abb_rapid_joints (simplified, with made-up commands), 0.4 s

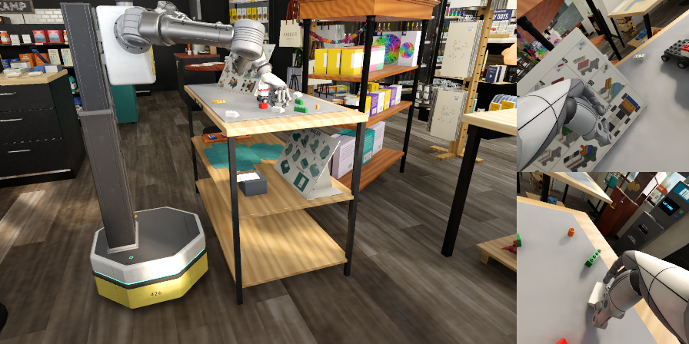R joints 73 48 -87 115 54 -103 142, 626 -201 879, 0 0 -100, 53 -85 0, 25, tips 15 21 123, 17 77 123, 7 47 78, -11 44 69. L joints 88 87 -103 127 50 -49 79, 611 343 991, 0 0 -100, -100 -1 0, 5, tips 17 -35 122, 18 -66 124, 7 -47 80, -11 -43 72. Torso joints 699. Base. Camera 85 -1538 1167, 29 88 -38, 95 -32 -2
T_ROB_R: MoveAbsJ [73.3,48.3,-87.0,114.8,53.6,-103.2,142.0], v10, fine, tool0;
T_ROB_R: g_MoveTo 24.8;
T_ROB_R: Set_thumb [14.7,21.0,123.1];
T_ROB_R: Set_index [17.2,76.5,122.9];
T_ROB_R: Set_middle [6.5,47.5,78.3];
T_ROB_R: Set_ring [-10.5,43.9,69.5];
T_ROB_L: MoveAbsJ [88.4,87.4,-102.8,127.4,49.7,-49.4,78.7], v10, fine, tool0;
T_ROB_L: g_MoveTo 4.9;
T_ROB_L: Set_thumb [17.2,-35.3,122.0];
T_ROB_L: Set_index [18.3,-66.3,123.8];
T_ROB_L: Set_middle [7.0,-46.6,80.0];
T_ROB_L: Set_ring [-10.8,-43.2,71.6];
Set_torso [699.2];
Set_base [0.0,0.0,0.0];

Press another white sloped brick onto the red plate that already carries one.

T_ROB_R: MoveAbsJ [73.9,48.4,-86.3,115.3,54.5,-104.0,141.9], v30, fine, tool0;
T_ROB_R: g_MoveTo 9.7;
T_ROB_R: Set_thumb [15.8,33.0,119.1];
T_ROB_R: Set_index [19.2,65.5,119.9];
T_ROB_R: Set_middle [6.5,47.5,73.8];
T_ROB_R: Set_ring [-10.5,43.9,65.5];
T_ROB_L: g_MoveTo 5.1;
T_ROB_L: Set_thumb [16.8,-34.9,122.5];
T_ROB_L: Set_index [18.5,-66.5,124.2];
T_ROB_L: Set_middle [7.0,-46.7,80.1];
T_ROB_L: Set_ring [-10.8,-43.3,71.1];
Set_base [0.0,0.2,0.0];
